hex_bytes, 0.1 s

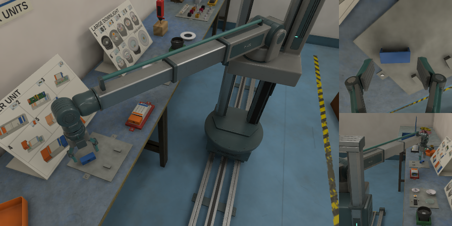R -321 726 483, 0 100 0, 82 0 57, 70. Base. Camera 780, 0 72 69, 100 0 0

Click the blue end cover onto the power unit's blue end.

8007FF857800800800444800800800
